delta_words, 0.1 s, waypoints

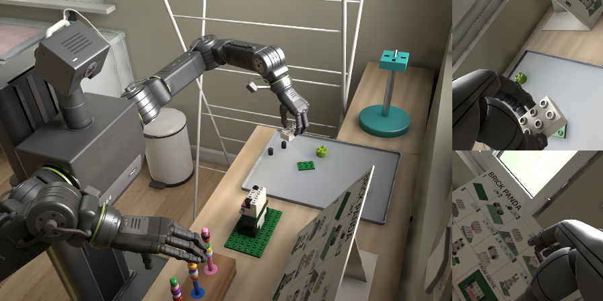R -128 569 461, 34 94 1, 94 -34 3, 81, tips 13 -10 103, 18 89 104, 3 90 105, -11 90 102, -24 88 86. L 129 722 1008, -1 100 0, -69 0 73, 26, tips 13 -18 104, 20 -57 105, 5 -57 105, -9 -35 47, -18 -35 43. Base. Camera 854, -5 61 79, 100 8 0

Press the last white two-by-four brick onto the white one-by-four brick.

R right 0 cw 1 L left 31 up 19 near 62 tipnear 1 ccw 6 close 14t502479494i499510498m500511496r500500500l500500500 B501500500
